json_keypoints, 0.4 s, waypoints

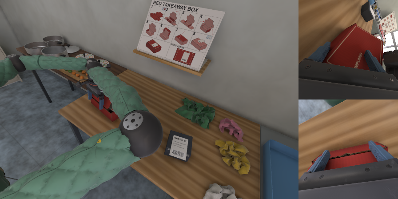R 665 33 892, -19 0 -98, 1 100 0, 108. L 805 73 901, 0 -87 -49, -71 -34 61, 95. Base. Camera 394 -572 1475, 60 45 -66, 66 -75 8
{"right": {"points": [688.0, 32.9, 1009.5, 664.5, -30.7, 891.7, 665.7, 97.3, 891.8]}, "left": {"points": [805.6, 177.9, 959.9, 764.2, 53.6, 936.3, 846.4, 93.2, 865.7]}, "base": [0.0, 0.0, 0.000]}

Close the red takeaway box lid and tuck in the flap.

{"right": {"points": [678.9, 32.7, 1008.3, 682.3, -30.9, 888.1, 683.6, 97.1, 888.6]}, "left": {"points": [802.4, 178.0, 958.3, 759.0, 54.9, 931.9, 844.8, 92.7, 865.3]}, "base": [-0.1, -0.1, 0.000]}
